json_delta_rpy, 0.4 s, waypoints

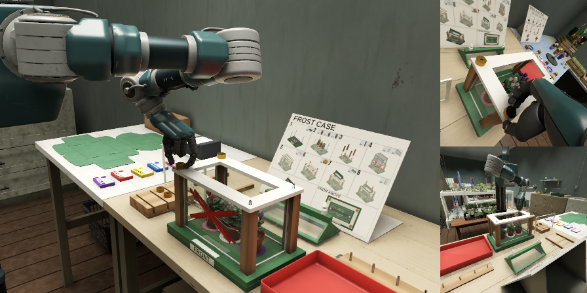R 395 -34 215, 1 1 -100, 51 -86 0, 32, tips 15 23 124, 24 70 125, 6 70 125, -10 40 62, -22 39 55. Base. Camera -129 -849 565, 60 74 -30, 78 -63 1

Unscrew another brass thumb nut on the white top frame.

{"arm": {"position": {"x": -0.1, "y": -2.3, "z": -0.7}, "rotation": {"roll": 0.0, "pitch": 0.2, "yaw": -53.3}, "grip": 0.32, "thumb": {"thumb_x": -0.1, "thumb_y": 1.0, "thumb_z": 0.1}, "index": {"index_x": 0.0, "index_y": -0.1, "index_z": 0.0}, "middle": {"middle_x": 0.1, "middle_y": 0.1, "middle_z": 0.0}, "ring": {"ring_x": 0.0, "ring_y": 0.0, "ring_z": 3.2}, "little": {"little_x": 0.7, "little_y": -0.5, "little_z": 3.3}}, "base": {"forward": 0.0, "left": -0.2, "turn_left": 0.0}}
